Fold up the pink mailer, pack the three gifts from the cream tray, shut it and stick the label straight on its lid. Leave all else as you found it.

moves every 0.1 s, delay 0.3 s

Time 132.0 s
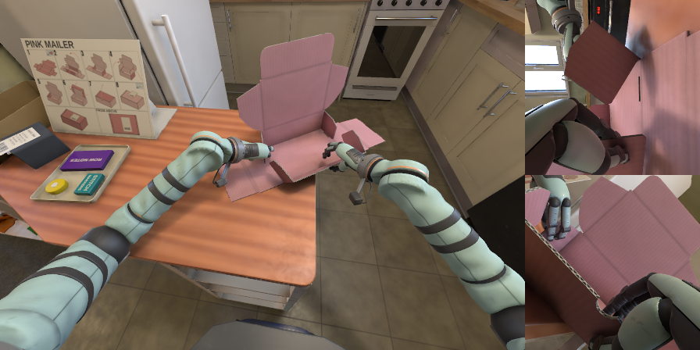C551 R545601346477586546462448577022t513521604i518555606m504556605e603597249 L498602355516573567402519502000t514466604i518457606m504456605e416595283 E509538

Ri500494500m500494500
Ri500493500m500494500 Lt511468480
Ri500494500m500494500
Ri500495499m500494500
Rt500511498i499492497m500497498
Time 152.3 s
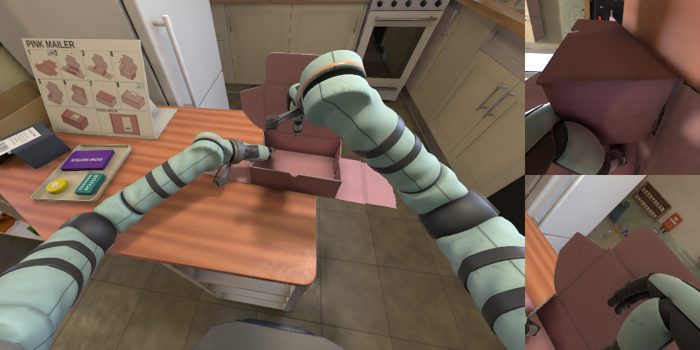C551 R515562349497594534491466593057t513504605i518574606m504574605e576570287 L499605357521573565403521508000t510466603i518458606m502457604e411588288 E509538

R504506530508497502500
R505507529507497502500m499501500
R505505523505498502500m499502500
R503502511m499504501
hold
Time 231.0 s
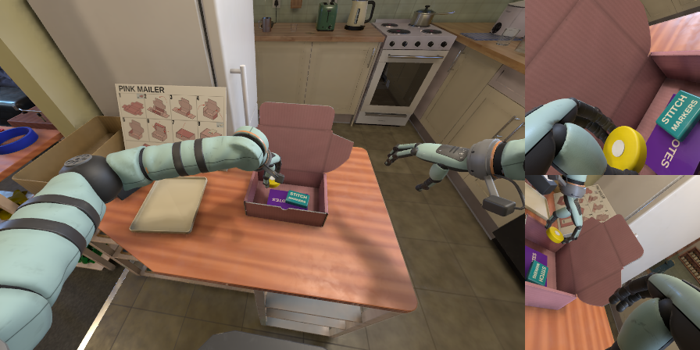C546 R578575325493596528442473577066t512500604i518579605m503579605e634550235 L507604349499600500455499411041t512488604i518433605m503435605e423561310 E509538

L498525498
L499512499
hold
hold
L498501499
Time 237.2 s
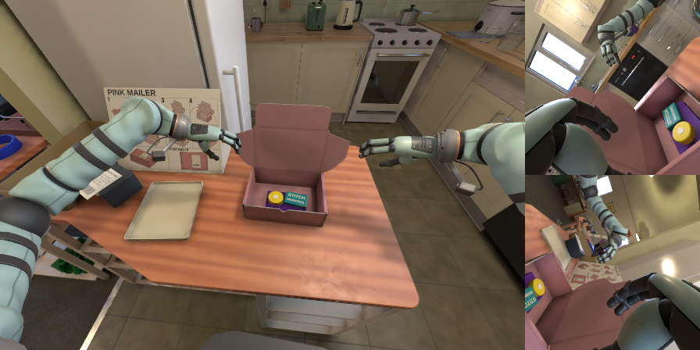C546 R566577340460579547412453505052t513507604i518572605m504572605e620576255 L474582354539590519408540502052t513493604i518428605m504428605e394569291 E509538

R495500506505491501500 L497495506511513494500
R495499506505491501500 L497495506512513494500
R495499507506491500500 L497495506512513494500
R495500509505491500500 L498495509510512495500
R494500514504492500500 L501497514509510496500e526498517
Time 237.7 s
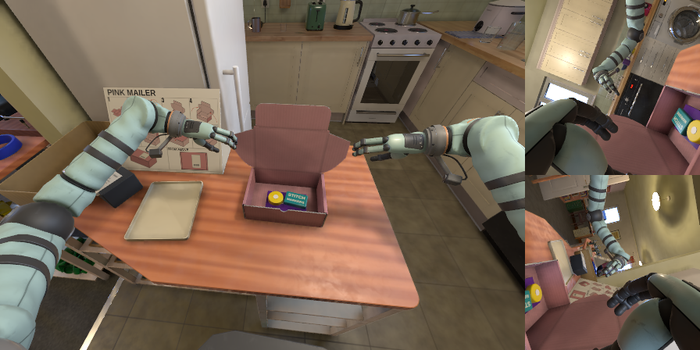C546 R563577344451574546414452483052t513507604i518572605m504572605e614577263 L473580358556579525418547533052t513493604i518428605m504428605e401574294 E509538

R496501527503495500500 L507499526506506497500e540496523
R497502537502498500500 L512500535503503498500e551488528
R497502534e466483534 L513501531e547482525
R497500524e469486526 L511501521500499501500e536480517
R494498513e478490516 L510499510e524486510
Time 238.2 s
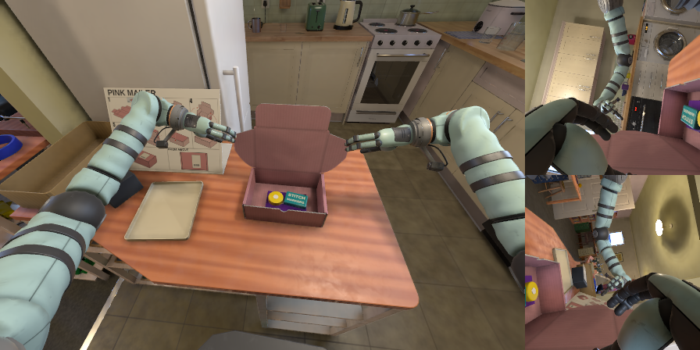C546 R561578353444570545417454468052t513507604i518572605m504572605e606574273 L473578366567570526430547554052t513493604i518428605m504428605e413573301 E509538

R490498506e485495510 L511497502e516494505
R486499503500502499500e490500506 L514497498500498501500e510500502
R484498502 L516498497e507503500
R484498501499502499500 L516499497500498501500e507504500
R485499501499502500500 L515499496500498501500
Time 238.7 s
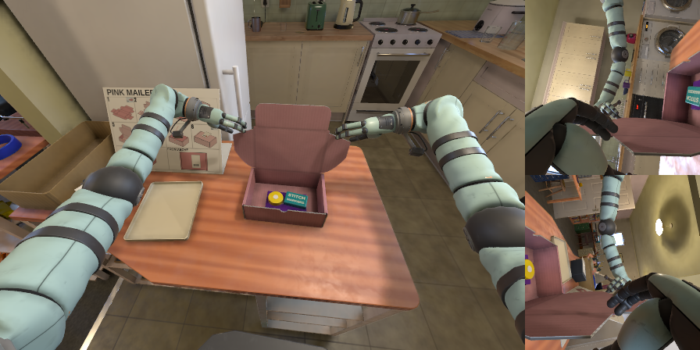C546 R557579365444569545417454467052t513507604i518572605m504572605e593568284 L480579376568569526431547555052t513493604i518428605m504428605e429567309 E509538

R490498500 L510498497
hold
hold
hold
hold
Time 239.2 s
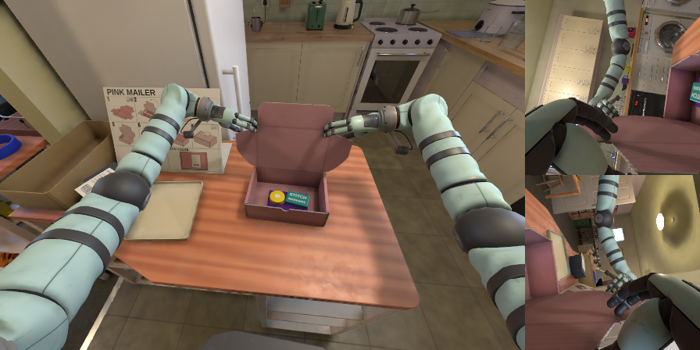C546 R550579367445570545416454470052t513507604i518572605m504572605e591570285 L488579376565570528429546553052t513493604i518428605m504428605e431569308 E509538

hold
R500498496 L500498496
hold
hold
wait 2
Le496492502
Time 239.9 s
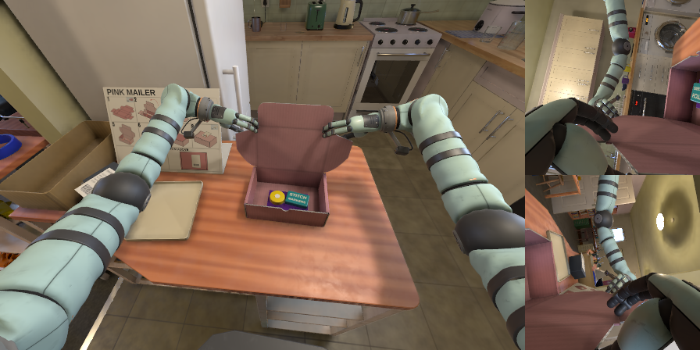C546 R550579366445570546416454470052t513507604i518572605m504572605e591571284 L488579375566570528429546553052t513493604i518428605m504428605e431570308 E509538

Le491488502
Le491487502
Le493487502
L499498499
Le500493502
L500499498
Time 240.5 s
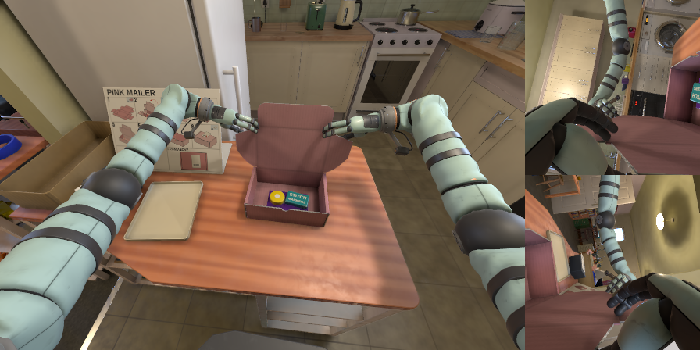C546 R550579366445570546416454470052t513507604i518572605m504572605e591571284 L488579375565570528429546553052t513493604i518428605m504428605e426566308 E509538

hold
hold
hold
Re504492500
Re509488500
Re508488500
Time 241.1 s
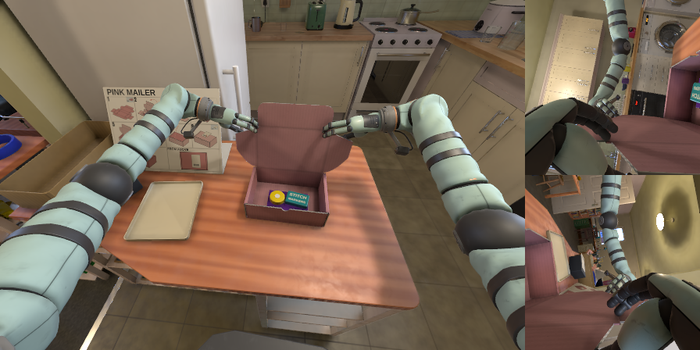C546 R550579366445570546416454470052t513507604i518572605m504572605e591570284 L488579376566570528429546553052t513493604i518428605m504428605e425564308 E509538

hold
hold
hold
R500499496497507499500 L502499496497493501500
R500499494494514499500e514514486 L505499494494486502500e486516490
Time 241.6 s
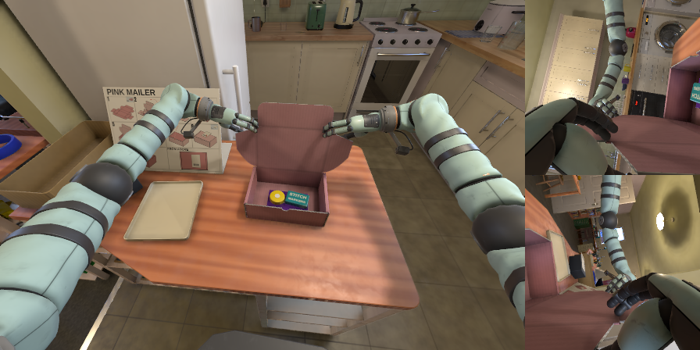C546 R550579366445570546416454470052t513507604i518572605m504572605e595567284 L488579375566570527429546553052t513493604i518428605m504428605e424564308 E509538

R501498493494516500500 L505498493493484502500e485516490
R501498494494516501500 L505497494493484502500e485510491
R500499495493517501500 L505498494493484502500e486505492
R500499496492517500500t502500500 L505498495493484501500e486501493
R498497495492516500500t503500500 L504497494493485501500m499500500
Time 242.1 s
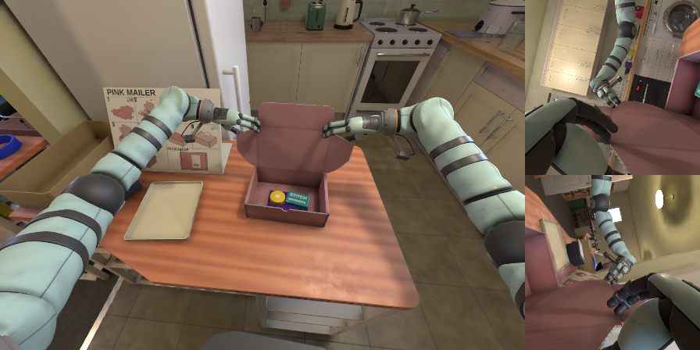C546 R550579365456575549412453491053t511506604i518572605m504572605e603572277 L489579374557575533419547534053t512494604i518428605m504428605e416570304 E509538

R497497495492516501500t504500500m498500500 L504496494492485502500
R496496496492515501500t505500501 L504496494491485502500t503499500
R495495496491515502500 L504495494491485501500
R494495496492516503500 L504495494492485499500t504499501
R494495495492515504500t504501500 L504496494492485498500
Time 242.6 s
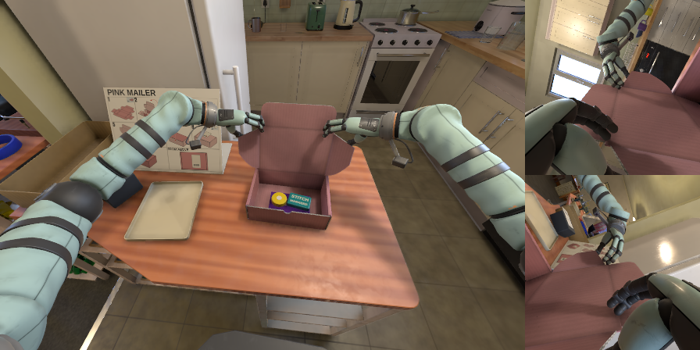C546 R550579363470582549415454525053t511506604i518572605m504572605e611569271 L491579372543582537411546501053t511494604i518428605m504428605e408567301 E509538

R493495495493515506500t504502500 L504495494491485497500
R493496497494515507500t502502500i500497500m500499500 L505496494492486495500m499498501
R493497497495515509500t501507500i500495500m500498500 L506497495493486494500t502500500i500501500m500499501
R492497497497515510500i500495500 L507497495494486492500t501495500i500503500m500501500
R492497498498514510500m500499500 L508497495495486491500t501490500i500507500m500503500
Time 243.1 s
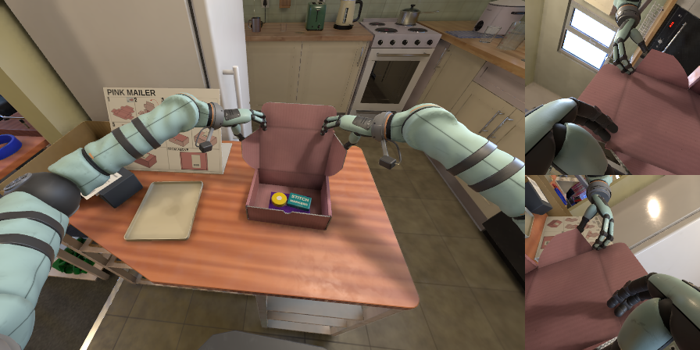C546 R547577361477587544430454554053t512505605i518572605m503570605e614563270 L493577369536587534417547469053t512495605i518428605m503429605e403561300 E509538

R492497498499513510500t502503500 L507498495496487491500t501485499i500509500m500504499
R495498498500509507500t502501500i500501500 L504498497498492494500t501500500i500497500m500498500
Rm500501500 L502498498
Rt502500500 Lt502507499
Ri500501500 Lt503504499
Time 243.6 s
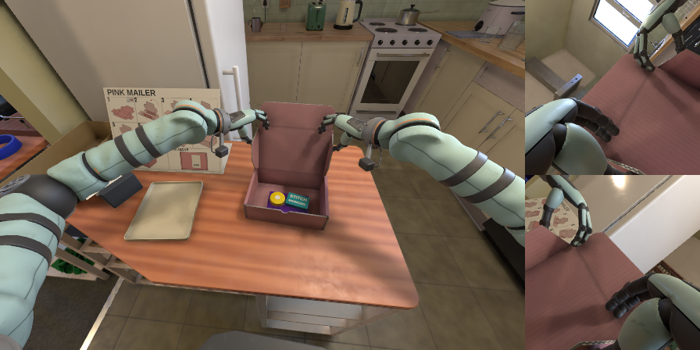C546 R544577360474585546453447570046t510508605i518567605m504567605e613568269 L497577368540585535434553447044t511490605i518434605m503431605e403563300 E509538

Rt502500500
Ri500501500 Lt504501500
Rt503500500
R500499499500502502500 L499499499499498497500
R502500499500506508500 L498500501498494491500t503499501
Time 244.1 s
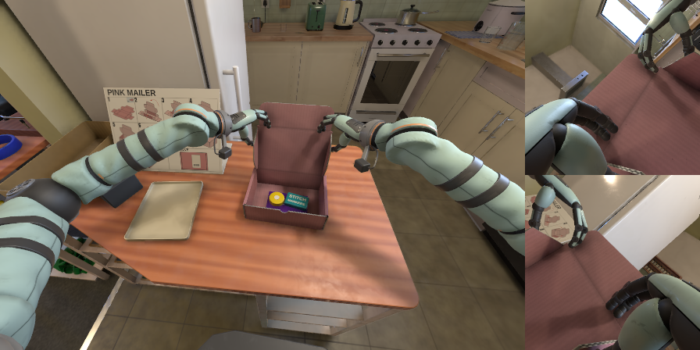C546 R543577360473584547456446572048t510507604i518568605m504568605e613569269 L497577368541584536436554446054t512495604i518428605m503428605e404565300 E509538

R504501499501510513500t502500500 L497501502497491487500
R504501498501511515500 L497501501496490485500t503498501
R504501498501512516500t502501500i500503500m500504500 L497502501496490484500
R504501498502512516500 L497502502496490485500t502498500
R504502498502513513500 L498501501496489487500
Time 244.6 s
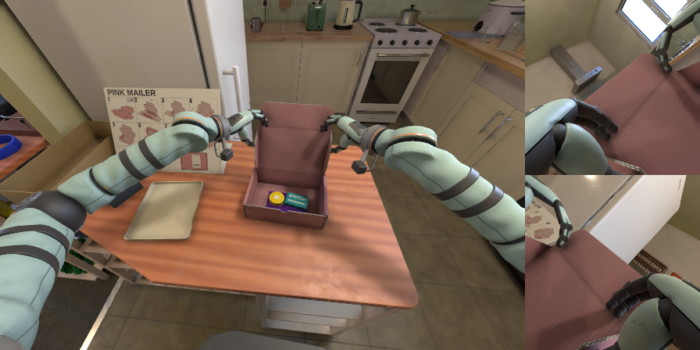C546 R544577360466579551474440576049t510507604i518569605m504568605e611578266 L496577369550578537453561437054t513495605i518428605m503428605e404574296 E509538

R503501498501515509500 L498501500497486491500
R503500498500517506500 L497500499499483495500
R503499498499519504500 L497499499499481498500
R504499497499520502500t502499500 L497499499499480499500
R503499497499520501500t503499500 L496499499499480499500
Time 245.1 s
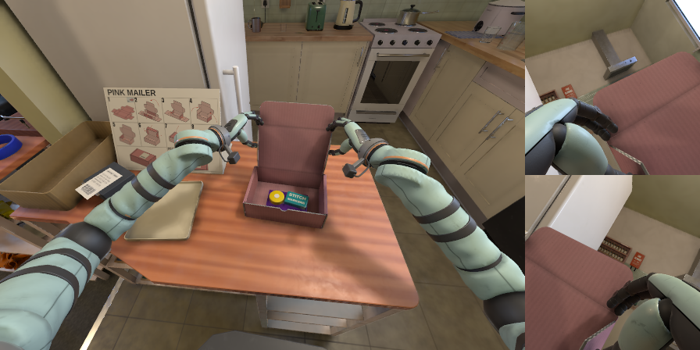C546 R547578360464570562508436577051t511508604i518571605m504572605e600595261 L494578370555569546482564425052t513493605i518428605m503428605e412591290 E509538

R503499497499519501500t503499501m500500501 L497498499498481500500e531515496
R502499498499519501500t503499501 L498499499498482500500
R502499499497517501500 L498499499496484500500t501500500
R502500499492512502500t503499500 L498501500491489501500
R501502500487507504500e481495514 L500502500486494502500
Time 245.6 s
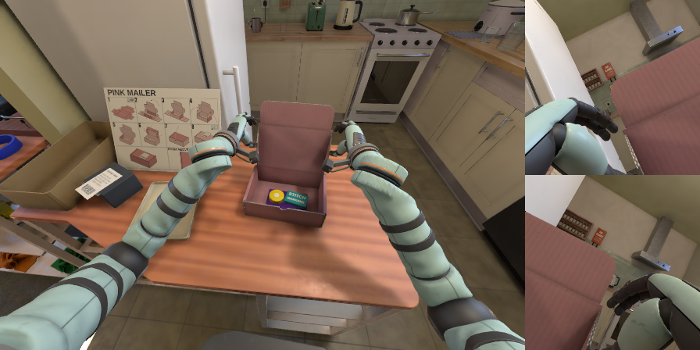C546 R549578359486571569537439570052t512507605i518571605m504572605e582605263 L492578370537571560510561422052t513493604i518428605m503428605e428602287 E509538

R500504501484503505500e491488518 L501503500483498502500
R500504501482500505500e494486518 L501504500482500502500
R499504500483497504500e497486516 L501504499483503502500t501501500
R497504498485494504500e501488513 L502504498484507502500
R497504496486490504500e501491509 L503504496486510501500t501502500
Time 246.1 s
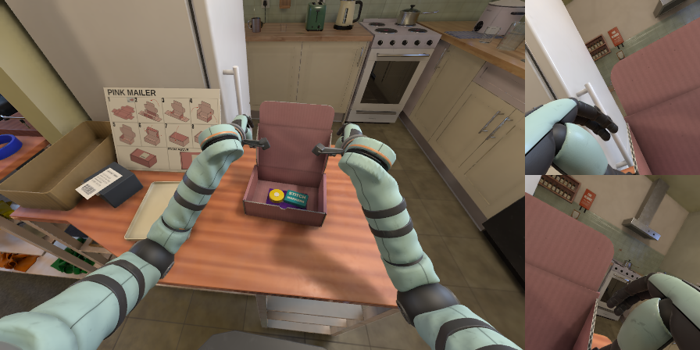C546 R550581359488585551548460578052t513507605i518571605m504572606e573602270 L491581370530585543517539410052t513492604i518428605m503428605e441600290 E509538

R496505495488487504500e501493506 L503505494488513501500
R494504494491485502500 L502504493492515501500
R494504493495484501500 L502504491495516501500
R494504492498483500500t502498500 L503503490498517501500
R494504490501483500500 L503504488501517500500
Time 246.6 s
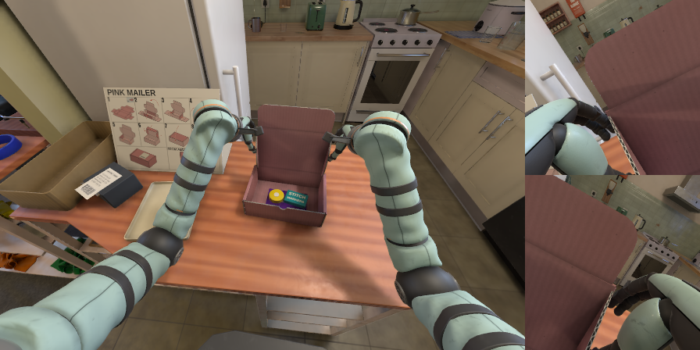C546 R548584357476593527535483592052t513507605i518571605m504572606e574598274 L492584368533593516499517402052t513493604i518428605m503428605e444597293 E509538

R494505488503484500500t501499500 L501505486503515499500
R494507485505487500500 L500507483505513498500
R495510480507490500500 L498510480507510497500
R496509481507494500500i500501500 L497509481506506497500
R497504489504497500500t501501500 L499504489
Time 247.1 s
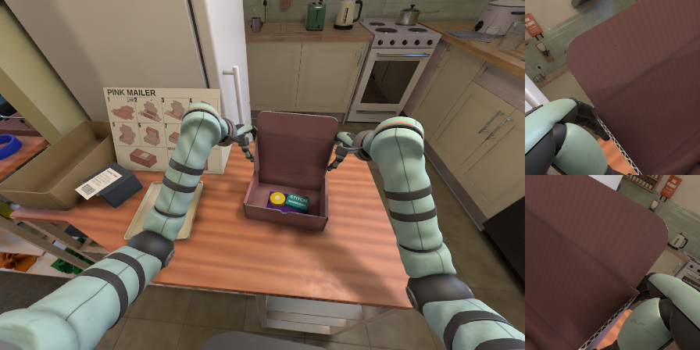C546 R545587352469593518505482598054t513505604i518571605m504572606e578599271 L493587361535593506470518406053t513494604i518428605m503428605e439598292 E509538

L500501497501500500500
Rt501502500
L500499500500500500500t501499501
R500499498501501501500 L500499498501501499500
R499501493503500501500t501502500 L500501494502501499500
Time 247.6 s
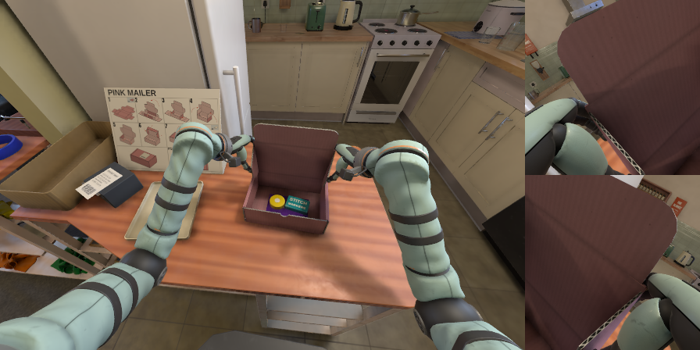C546 R543591347468592523497475597054t513505604i518572605m504572606e581605263 L493591356539592510463526411054t513494604i518428605m503428605e434604285 E509538

R498504489504500500500i499500500 L499503490503502498500
R498505487504500500500t501502500 L499504489504502498500t501499500i501499500
R498506488504500501500t501502500 L499506490504502498500
R498509488505500501500 L499509490504502497500
R498513488506500501500 L499513489505501496500t501499499i499501500
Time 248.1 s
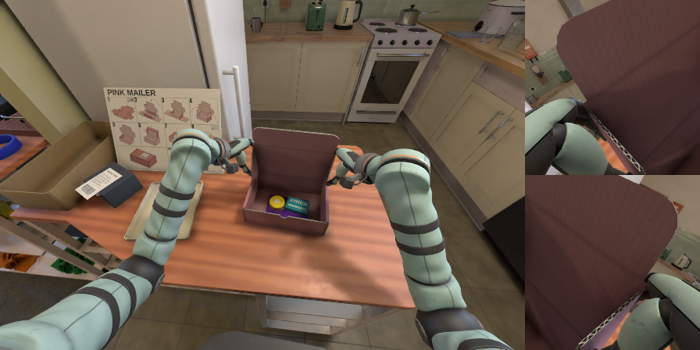C546 R543592343467590527497470595053t513506604i517572605m504572606e581608258 L492593353541590513462530413053t513494605i518428605m503428605e433607281 E509538

R497516488507500501500 L498516488506501496500
R498514490506500501500i501499501 L498514490505500497500
R499507494 L499507494503500498500
R499502498501500500500
Rt501501501
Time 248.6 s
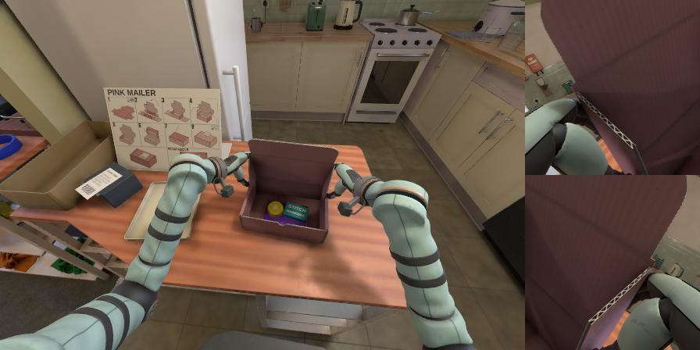C546 R542599338465587536498461592052t513507604i517572605m504572606e581614248 L492599348547586519462540417053t513493604i517428605m503428605e431613272 E509538

hold
R500497501498500500500 L501496501497500501500
R500491504491501501500i500500499 L502490504491500503500t502499500i501500500
R500485508486501501500 L503485507487499505500
R501482509484501501500 L503483509486499506500t502499501
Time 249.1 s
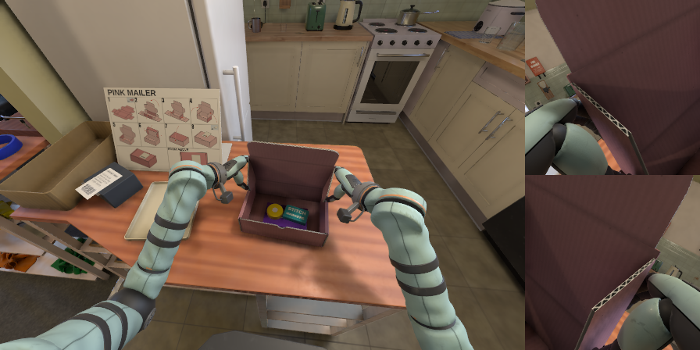C546 R542600337465586537498460592052t513507605i518572606m504572606e581615244 L491600348547586520462541417053t513493604i517428605m503428605e430615269 E509538

R501482508486501502500 L502482508487500505500e508477532
R501482506490501502500 L502482506489500502500
R501482504494500504500t502502499e497488519 L501482504493501499500t501498500
R501483502500498506500 L500483503498502495500
R501484502504498507500t502501499 L500484503501502492500
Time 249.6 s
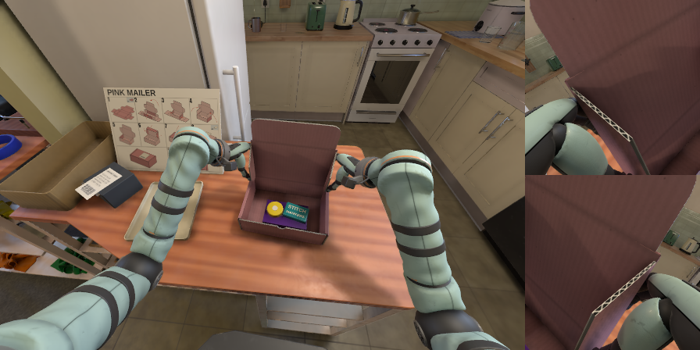C546 R543593341462592514500485599052t512507605i518572605m504572606e581606261 L493593352541591497460515410053t513494605i518428605m503428605e433603286 E509538

R501485502506498507500 L500485502502502491500t502498500
R501485502506497507500 L500486502502502490500
R502485502506497508500 L500486502502502490500
R501488501505498507500 L500488501502502492500
R500494500 L500493500t502499500
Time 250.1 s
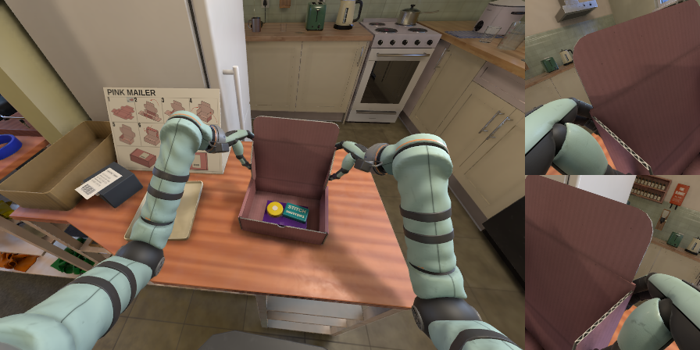C546 R543584343450585517498479598052t512507604i518572605m504572606e581605263 L493584354553585495458521411052t513493605i518428605m503428605e433601288 E509538

Rt502500501 L500497499
R500498499
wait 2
R499501494504500501500 L499500494503501497500
R498503489508499501500 L498503490507502495500
R498503487509499501500t502501500 L498504489508502495500
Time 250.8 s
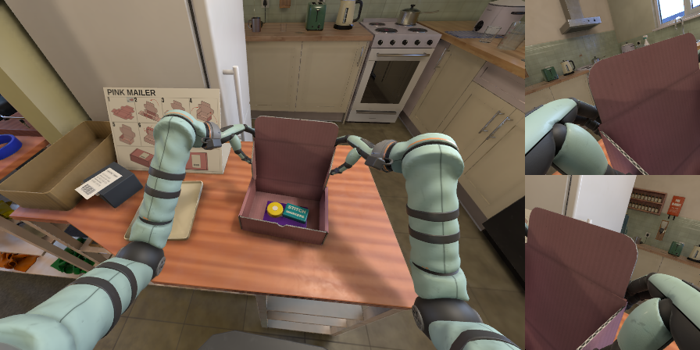C546 R543581344445581519497475597053t512506605i518572605m504572606e581605263 L493581355559581495458525413052t513493604i518428605m503428605e433602288 E509538

R498504488509499502500 L498504489507502495500
R498505489509499502500e497512479 L498504489508502495500t501500500
R498505489509499501500e505510478 L498505489508502495500
R498505489509498501500e503509479 L498506489507502495500
R497506489508498501500e497510480 L498506489507501496500e499511482
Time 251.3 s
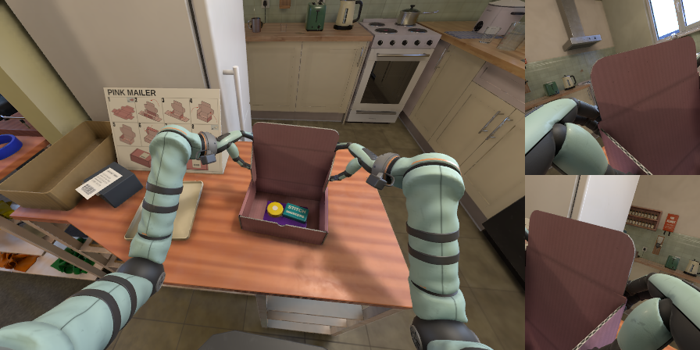C546 R542583340443577529496463593052t513507605i518572605m504572606e578611255 L492583351565576502458537417052t513493604i518428605m503428605e433608281 E509538

R497507489507499501500 L498507490506501496500i499500500e495509483
R497508490507499500500t500500499 L498508490506501497500e494508483
R497508490507499500500e498507480 L498508490506501497500t500501500i499501500e494507483
R498509490507499500500e503505480 L498508489506501497500e494507483
R498508490507499500500e505504480 L499508489506501497500e494506483
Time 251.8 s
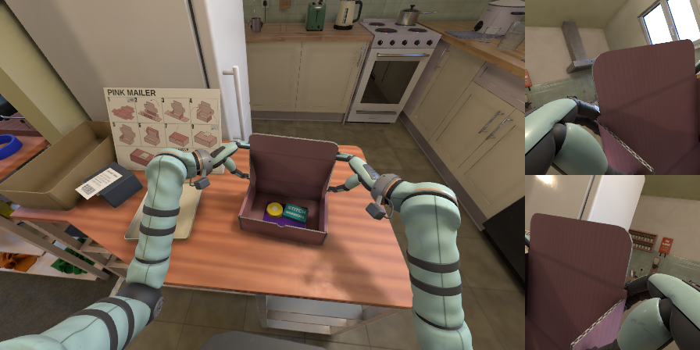C546 R541587334440570540495447585052t514507605i518572605m504572606e578617241 L491587345571569511460553425053t514493604i518427605m503428605e432615268 E509538

R498507490506499500500t500500501e505502482 L499507491506501498500t500499500e495505485
R499504494i500499501 L499504494504501499500t500499500i501502500e498502491
R499501498501500500500t499500501 Le500501497
hold
Rt500501500
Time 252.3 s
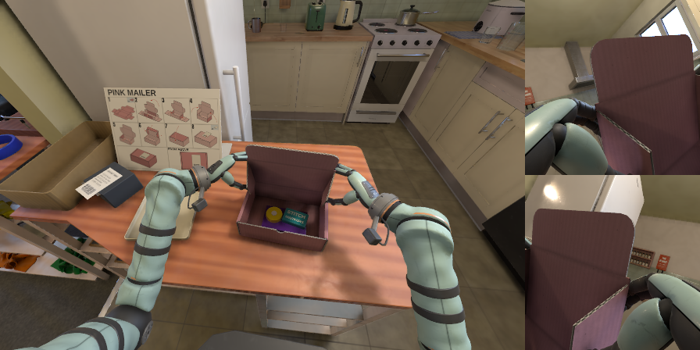C546 R540592329440565547493437578053t513506604i518572605m504572606e580620232 L490592341574565517461563433054t513494604i517427605m503428605e429618260 E509538

R499498500 L500498500t499498501
R501493505500497501500 L501493506499502498500
R503487512499495503500t501502500 L502487513498505497500i500501501
R504485515499495504500 L503484516497507497500
R503485515500495504500i500499499 L503485515497506497500t501498500
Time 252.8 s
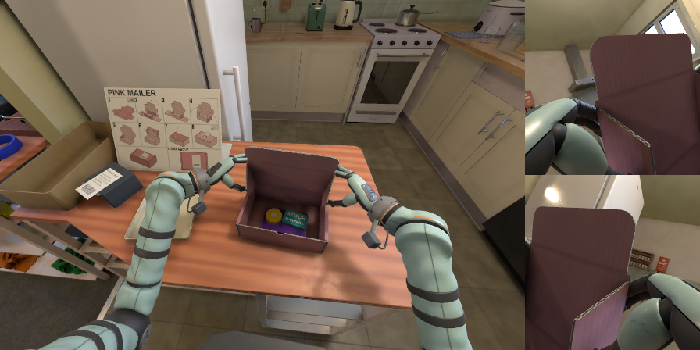C546 R540592329440565547493437578054t512506605i518572606m504572606e579620232 L490592341575564517461563433053t513494604i518428605m503428605e429618260 E509538

R503485514500494504500t501503500 L503486514498505497500
R503486513501494504500 L503486513499505496500t502497499
R503487514502494505500t501503500i500501500 L502487513500505495500i500499499
R503489516502493505500 L502488514500505495500
R503489516502493505500t502503500 L502489514500504494500t503497500
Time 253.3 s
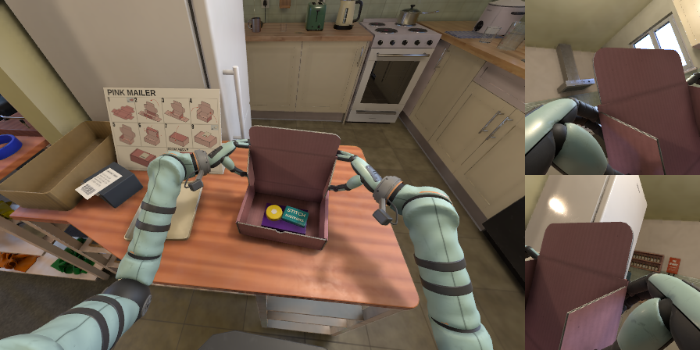C546 R542584338430561538489438577053t512506604i518571605m504572606e588613244 L492584349580560504457562435053t511494605i518429606m503428605e427610275 E509538

R503489516502493505500 L502489513500504494500
R503489516503493505500 L503489513500504494500
R503489514503494505500t502503500 L502489512500504495500
R502493508501497504500 L501493506500502497500
R500497501500499501500
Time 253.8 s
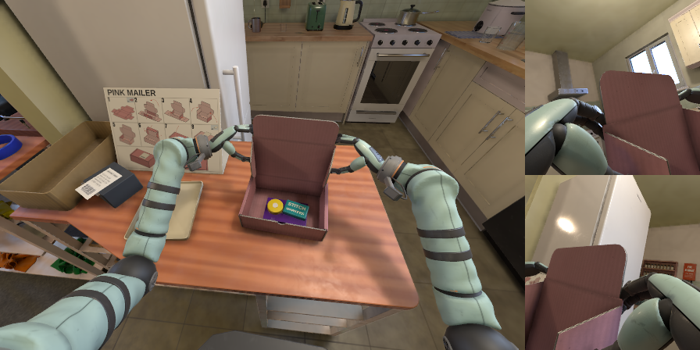C546 R543579347420552530484434573053t512506604i518572605m504572606e590606255 L493578357586551496457566439053t512494604i518428605m503428605e430605284 E509538

Rt502503500 L500498498
R499498498 Lt502498500
R499499499501501500500 L501499499501500499500
R500503501504501500500 L501503502504500499500
R500508503507501499500 L502508504507500498500
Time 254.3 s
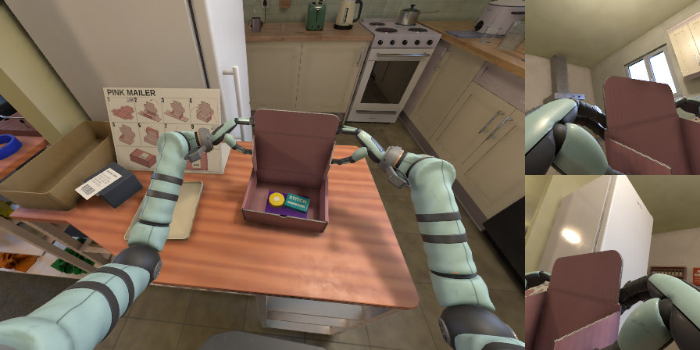C546 R544577350417549527483432571052t512507604i518572605m504572606e590605258 L493577359587548493458568440053t513493604i518428605m503428605e431603286 E509538

R501510503509501499500t502502500 L502510504509500498500
R501509502510500499500 L502509503509500498500t501498501
R500508500510500499500t501502501 L501508500510500497500
R499507496512500498500t500502501 L500507496512501497500t499497501
R497507492514500498500t499502501 L499507492513501497500t499498500
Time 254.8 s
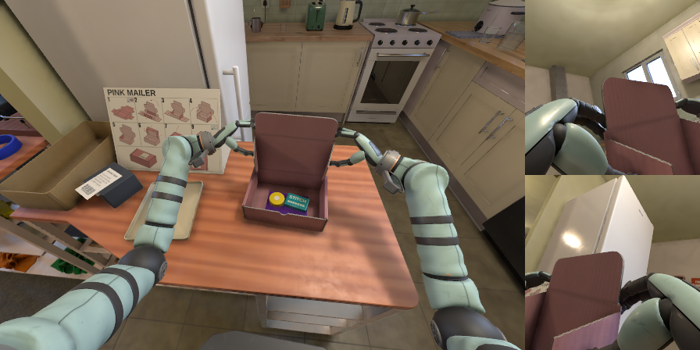C546 R545580351418547532483426565052t514507604i518572605m504572606e586607257 L494580361589546497460574446053t514493604i518428605m503428605e435604285 E509538

R497506489515500498500t498501500 L499507489514500496500t498499500i500501501e501507491
R497506488515500497500 L498506488515500496500e496507491
R496506488515500497500t498500500e494507491 L498506488515500497500e496506492
R496507488514500498500t498500500e500505490 L498507487514500497500e496506491
R497508488513500497500e501505490 L499508488513500497500t498500499i501502500e496506491
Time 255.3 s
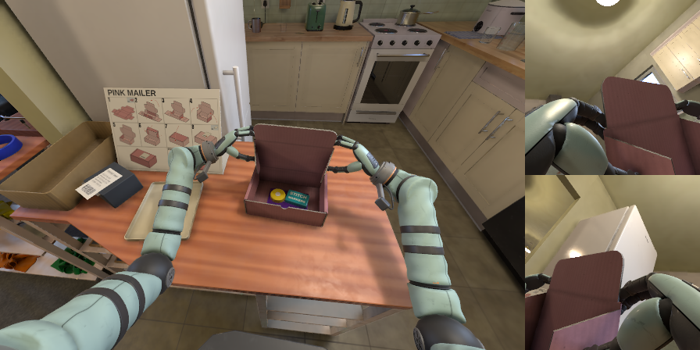C546 R544584349419540544480412543052t514508605i518573605m504572606e578613253 L494585359592540508465588468052t514492605i517427605m503428605e437608281 E509538

R497509488512501497500t498500500e500505490 L499509488512499497500i501503500e500506491
R497510489511501498500t499500499e500504489 L498509488511499497500
R497509489511501498500t499500499i501499501e500504490 L498509488511499498500
R497509490510501498500e500504491 L499509489511499498500
R498505493507501499500i501498501e500502495 L500505493507499498500i500501499
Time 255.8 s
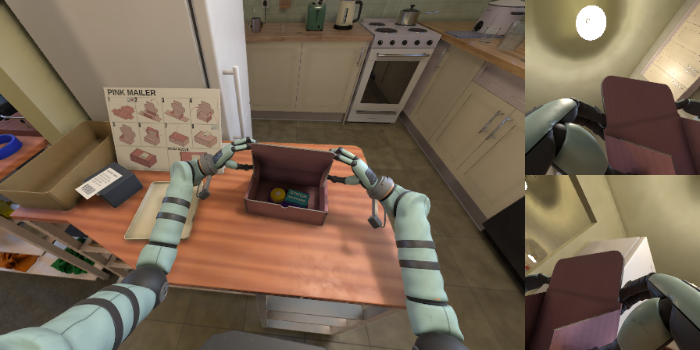C546 R543589343422532554475405521052t512507605i518573605m504572606e578615246 L493589353593531518470595490053t512493604i518428606m503428605e436612275 E509538

Rt501501500i500498500
hold
Lt501499501
R499499498499500499500t502501500 L500499498499500501500
R499501493495503494500 L498501493498497507500e484503492
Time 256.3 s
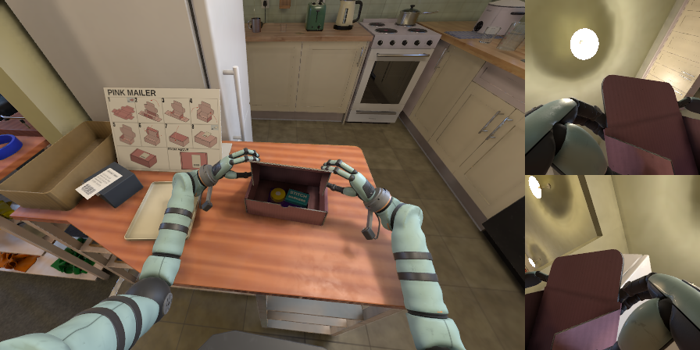C546 R542592340424527559473404509053t511506604i518572606m504572606e578617243 L492592350594526523472596502053t511494604i518429605m503428605e438614272 E509538

R499503487491505490500 L496503486496493513500t502499501i499500501e474505484
R498504483490506488500t502500501i500499499 L494504483495492515500t502499500i499500501
R499505483489507487500i500500499 L494504483495493516500
R499506485489506487500 L495505484495493516500
R499506486489506487500 L495506485495492515500t500501500
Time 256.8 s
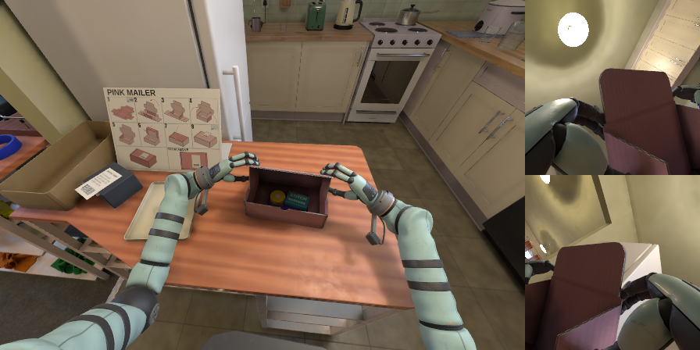C546 R542594336430541559464409520052t512507604i518571606m504572606e583617239 L491594346587540528459591495052t512493605i518428605m503428605e432615268 E509538

R499507486491507487500t499500500 L496508485496491514500i501500500
R499508486494507488500 L497509484498491514500
R498510486497508488500 L497510484501491513500
R498512487498508488500 L498512485503491512500
R498513489499508489500i499500501 L499513487503491511500e508509479
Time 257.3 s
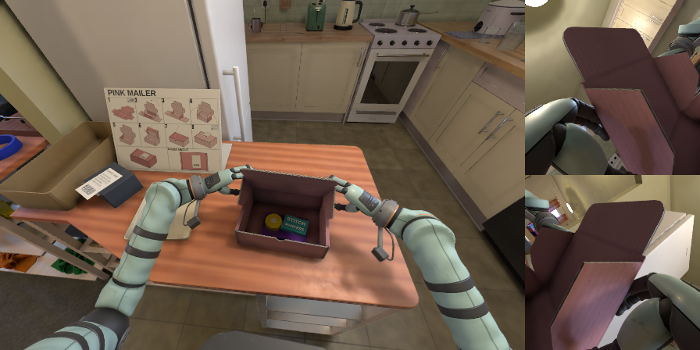C546 R542600328454568557447428544052t513507605i518572605m504572606e597613230 L487600338564568537435573478052t513493605i518428606m503428605e418616257 E509538

R498513491500508490500 L499513489503490510500i500500499
R498513493501507491500 L499513491504491508500
R498514494501507493500 L500513492504492506500
R498514495502508494500 L501514493504492505500
R498513495502507494500e474509485 L501513494503492505500e512504481
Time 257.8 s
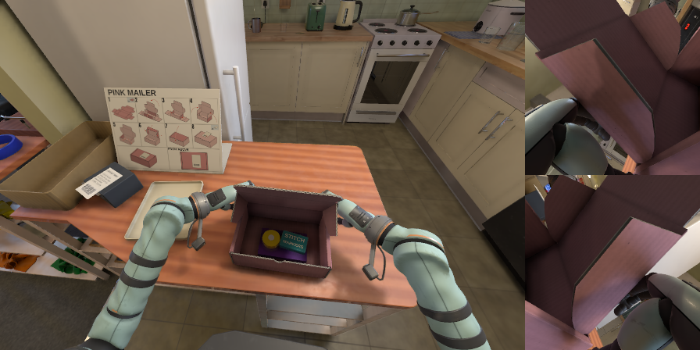C546 R542608323477576561441439553052t513507605i517572606m504572606e589618222 L485608332542576550427561469052t513493605i518428605m503428605e422620246 E509538

R498507496501504496500i501500500 L501508496502495503500
Li500500501
R500499500
hold
hold
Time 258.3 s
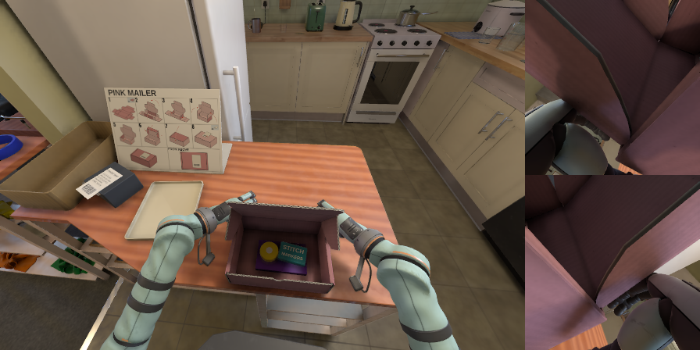C546 R542613321489576564441443557052t513507605i517572606m504572606e580621216 L485613330532576557427558464052t513493605i518428605m503428605e427622238 E509538

hold
hold
R500499499 L500499500
hold
hold
hold
